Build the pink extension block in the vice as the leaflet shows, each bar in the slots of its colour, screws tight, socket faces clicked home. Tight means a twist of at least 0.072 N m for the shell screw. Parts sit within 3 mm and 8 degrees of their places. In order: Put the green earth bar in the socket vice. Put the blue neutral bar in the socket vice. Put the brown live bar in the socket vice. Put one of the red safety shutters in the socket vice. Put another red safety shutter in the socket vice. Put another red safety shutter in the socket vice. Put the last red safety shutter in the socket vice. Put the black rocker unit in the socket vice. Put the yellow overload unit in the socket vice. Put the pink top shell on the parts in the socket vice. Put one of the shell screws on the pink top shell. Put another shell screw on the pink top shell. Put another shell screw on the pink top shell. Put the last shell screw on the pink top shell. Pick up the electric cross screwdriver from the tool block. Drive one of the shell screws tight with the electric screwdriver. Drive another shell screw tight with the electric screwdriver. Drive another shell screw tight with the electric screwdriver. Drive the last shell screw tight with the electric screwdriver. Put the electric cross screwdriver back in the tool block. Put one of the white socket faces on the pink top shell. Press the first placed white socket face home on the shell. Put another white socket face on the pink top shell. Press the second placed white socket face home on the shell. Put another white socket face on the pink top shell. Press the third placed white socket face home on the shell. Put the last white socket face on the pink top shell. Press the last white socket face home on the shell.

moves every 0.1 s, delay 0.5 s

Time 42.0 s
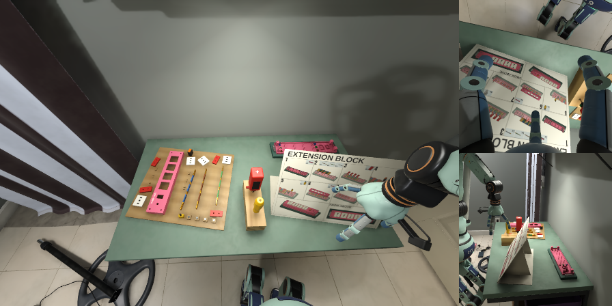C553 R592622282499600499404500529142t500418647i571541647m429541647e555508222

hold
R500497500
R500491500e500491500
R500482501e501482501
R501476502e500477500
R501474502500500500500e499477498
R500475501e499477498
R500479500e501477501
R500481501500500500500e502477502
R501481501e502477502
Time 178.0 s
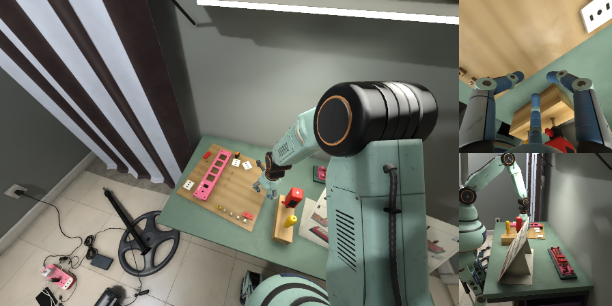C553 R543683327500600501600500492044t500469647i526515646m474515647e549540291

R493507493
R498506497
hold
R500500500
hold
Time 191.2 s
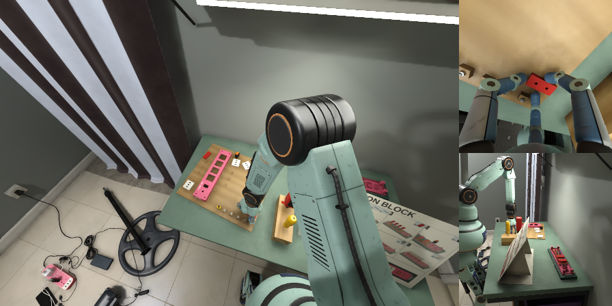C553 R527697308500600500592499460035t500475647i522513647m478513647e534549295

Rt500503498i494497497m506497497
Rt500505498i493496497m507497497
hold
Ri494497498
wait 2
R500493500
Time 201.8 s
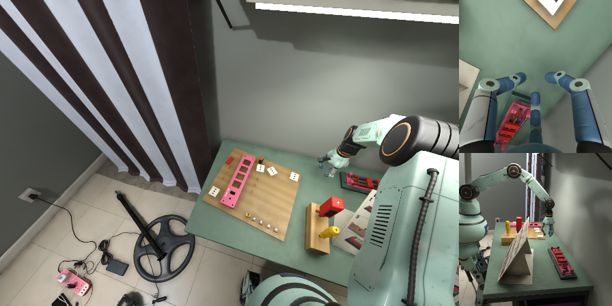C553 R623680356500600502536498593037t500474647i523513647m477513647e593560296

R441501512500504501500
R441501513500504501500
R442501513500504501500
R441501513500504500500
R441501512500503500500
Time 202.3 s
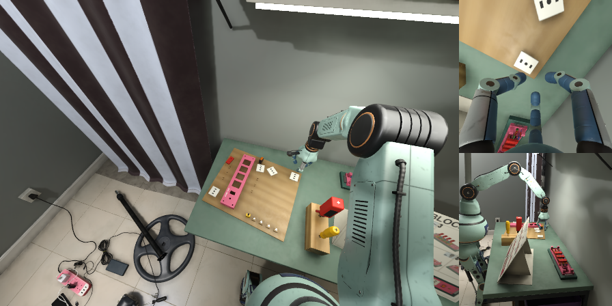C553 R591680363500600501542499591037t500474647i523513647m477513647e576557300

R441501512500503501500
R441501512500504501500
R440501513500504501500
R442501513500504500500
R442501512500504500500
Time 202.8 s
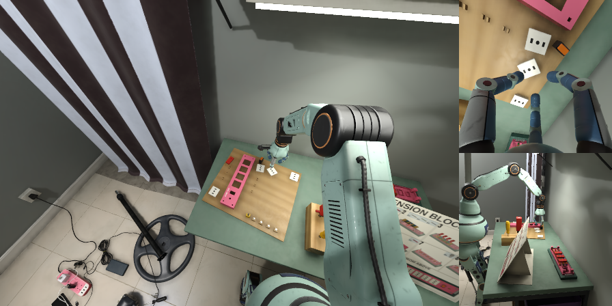C553 R559680369500600500549499587045t500470647i526515647m473515647e558559304

R446502511500503501500
R451502510500503501500
R462504508
R472507506501501500500
R485509503501501501500
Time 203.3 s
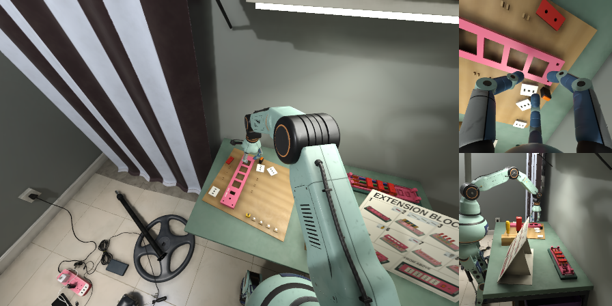C553 R526681376501600500555500583045t500470647i526515647m473515647e541567307

R494509501
hold
R501502501500500500500
hold
hold
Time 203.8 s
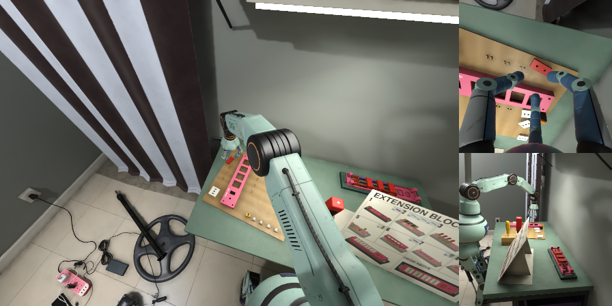C553 R503683381501600500559500581045t500470647i526515647m473515647e528581307

R500500500
hold
hold
R501506500
R501513500
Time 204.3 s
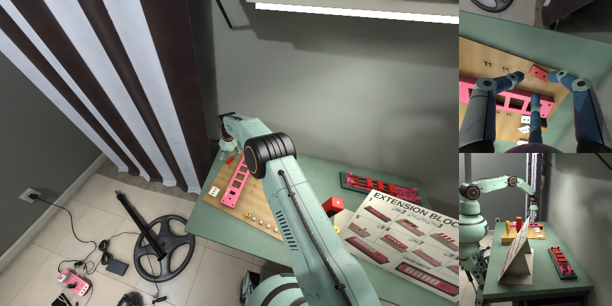C553 R502685381500600500559500580045t500470647i526515647m473515647e527583308

R502519501
R501522501500499500500
R501519500
R500515500
R500510500
R500508500
R500504500
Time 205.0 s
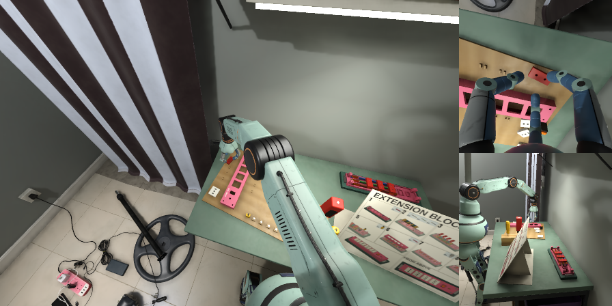C553 R502690381500600500559500580045t500470647i526515647m473515647e527587309

hold
Rt500505500i495497500m505497500
hold
Rt500505500i495497500m505497500
Rt500505500i495497500m505497500
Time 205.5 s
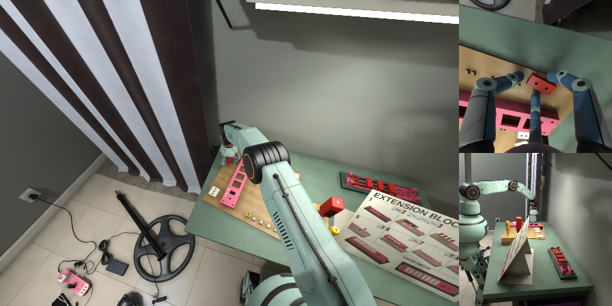C553 R502697381500600500559500581045t500470647i526515647m473515647e527593309

Rt500505500i495497500m505497500
Rt500505500i495497500m505497500
Rt500505500i494497500m505497500
Rt500501500i497498499m502499499
Rt500504498i493496497m506497497
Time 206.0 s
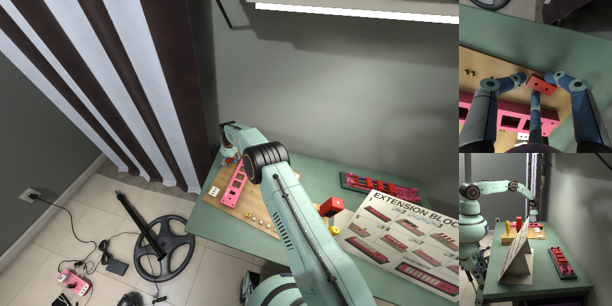C553 R502698381500600500559500581035t500474647i522513647m477513647e527593309

Rm507497496
hold
hold
R500494500i494497497m506498498
R501485500
R506473499
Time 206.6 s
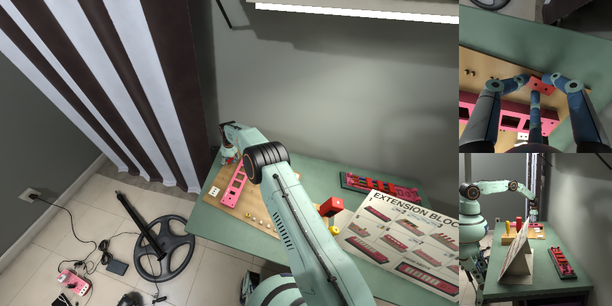C553 R502698381500600500559500581026t500479647i518510648m481510647e527593309

R514467497
R531473493500498500500
R547485490500497500500
R557492488500497500500
R560494487499497500500
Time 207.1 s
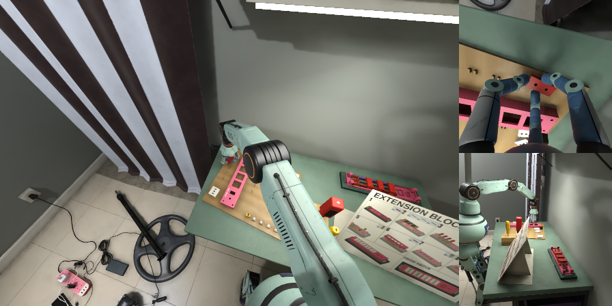C553 R502695381500600500559500581025t500480647i518510647m482510647e528590309

R561495487499497500500
R559496487500497499500
R559496487500497499500
R559496487500497500500
R560497487499496500500
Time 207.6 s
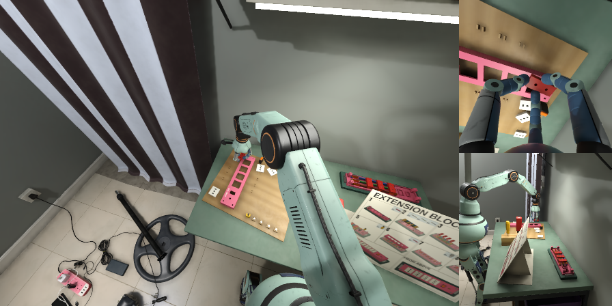C553 R521683377499600501556500583025t500480646i518510647m482510647e538571307

R560497487499496499500
R560497487500497499500
R559497487500497499500
R561498487500497500500
R559498487500497500500
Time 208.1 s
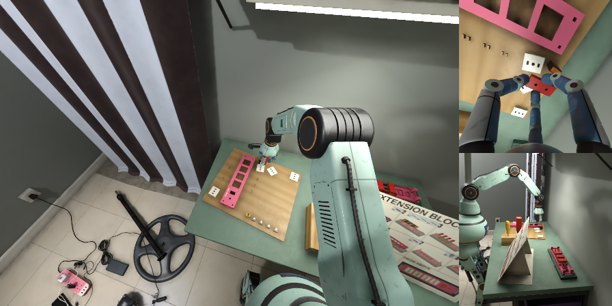C553 R554681370499600501551500586025t500480646i518510647m482510647e556560305

R561498487500497499500
R560498487500497499500
R559499487500497499500
R560500487500496500500
R560500486500496500500
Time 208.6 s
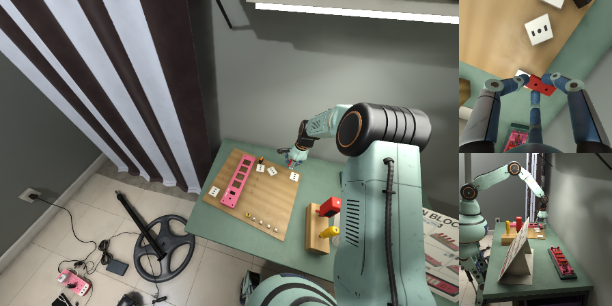C553 R586680363499600501545500589025t500480646i518510647m482510647e574557301

R560500486500497499500i493498498m505497498
R560500487500497499500
R558500487499497499500
R558500487500497499500
R555500488500497500500
